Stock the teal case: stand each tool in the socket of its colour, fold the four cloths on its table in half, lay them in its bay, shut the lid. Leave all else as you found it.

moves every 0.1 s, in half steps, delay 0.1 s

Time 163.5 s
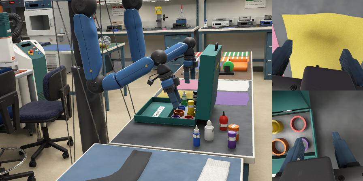C516 R540620585532594490469500405056e447593606 L572626717501600500453500412094e498593703

R555500414498516499500
R567500422498514499500
R572500428500514500500
R573502431500514500500
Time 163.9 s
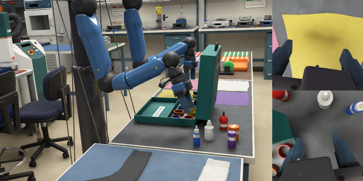C516 R553620568531594486458501409056e463590600 L572626717501600500453500412094e498593703

R571518437498510499500
R565536446498508499500
R547554465498506499500
R528564481
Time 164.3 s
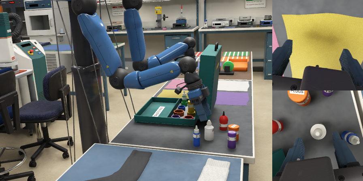C516 R566628556530594484452500412056e475585594 L572626717501600500453500412094e498593703

R517560493
R513548495
R510534497
R506522499500500500500
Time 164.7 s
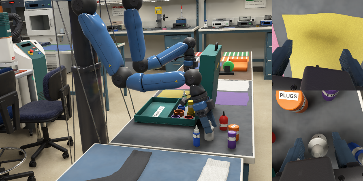C516 R569639554530594484452500412056e477584593 L572626717501600500453500412094e498593703

R503512500
hold
hold
hold
R499498502500500500496
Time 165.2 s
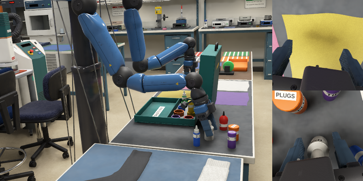C516 R569640554530594484452500412056e477584593 L572626717501600500453500412094e498593703

hold
R500500500
R500500500500500500496
R500500500500500500496
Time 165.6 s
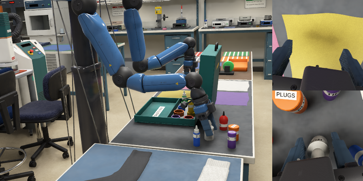C516 R569640554530594484452500412050e477584593 L572626717501600500453500412094e498593703

R500500500500500500496
R500498500500500500496
R500498500500500500496
R500500500500500500496
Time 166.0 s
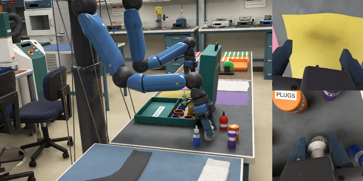C516 R569640554530594484452500412042e477584593 L572626717501600500453500412094e498593703

R500500500500500500496
R500500500500500500496
hold
R500500500500500500496
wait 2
R497488500
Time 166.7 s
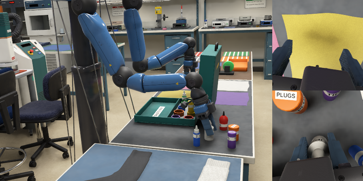C516 R569640554530594484452500412039e477584593 L572626717501600500453500412094e498593703

R496474499
R492458501
R483450507500498500500
R460458523500496500500
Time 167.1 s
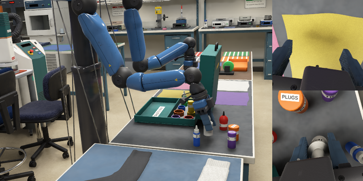C516 R567632555530594484453500412039e475585593 L572626717501600500453500412094e498593703

R434470534500496500500
R419476543500494500500
R412480548500492500500
R411484550500492500500
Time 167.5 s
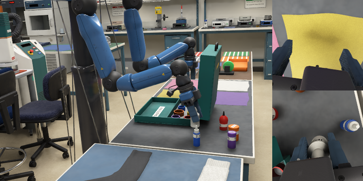C516 R551626564531594485457500410039e460590600 L572626717501600500453500412094e498593703

R414486552502492501500
R425486565502492501500
R439488580499492502500
R462492593499490502500
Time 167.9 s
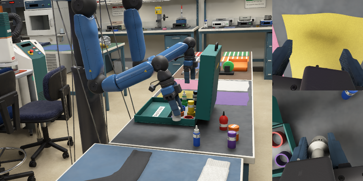C516 R535623578532594486462500408039e443593607 L572626717501600500453500412094e498593703

R483496601502490501500
R502498602502492501500
R518500600502494501500
R526502602503494500500
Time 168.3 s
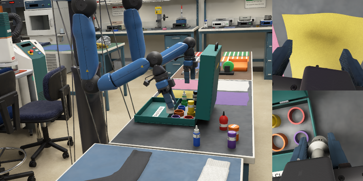C516 R534622600532594488468499405039e440593608 L572626717501600500453500412094e498593703

R526502602501494498500
R525500603500494500500
R525500603500494500500
R526500602503492500500
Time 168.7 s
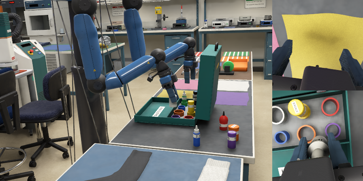C516 R540623622533594489472499404039e447593609 L572626717501600500453500412094e498593703

R531502598503492500500
R551506577
R572508551500496500500
R583508517
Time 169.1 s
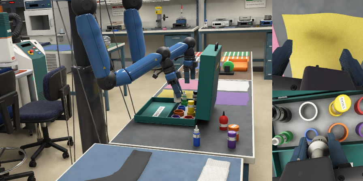C516 R551624639533594491476499403039e460590616 L572626717501600500453500412094e498593703

R580510490
R564516482
R546522483
R528522488
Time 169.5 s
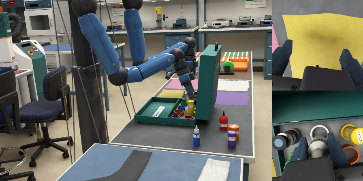C516 R565628636533594491476499403039e471587618 L572626717501600500453500412094e498593703

R515516493
R505508496
hold
hold
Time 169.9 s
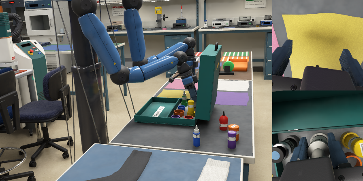C516 R567630636533594491476500403039e472587617 L572626717501600500453500412094e498593703

R500500500
hold
R499500502
R497502500
R497504500
R500504500
R500508500
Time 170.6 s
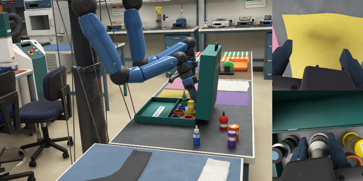C516 R567631636533594491476500403039e472587617 L572626717501600500453500412094e498593703

R500512500
R500514500
R500512500
R498512499
